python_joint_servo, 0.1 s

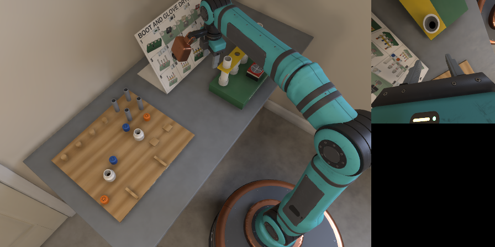R joints 8 3 94 0 82 -87, 682 -88 221, 0 -1 -100, -98 18 0, 60. Base. Camera 156 432 989, 40 -30 -87, -60 -80 0
arm.servo_j([0.138, 0.049, 1.649, -0.007, 1.438, -1.526])
arm.gripper.move(0.060)
base.move(0.000, 0.000, 0.000)

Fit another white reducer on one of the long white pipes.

arm.servo_j([0.025, 0.036, 1.688, -0.004, 1.413, -1.247])
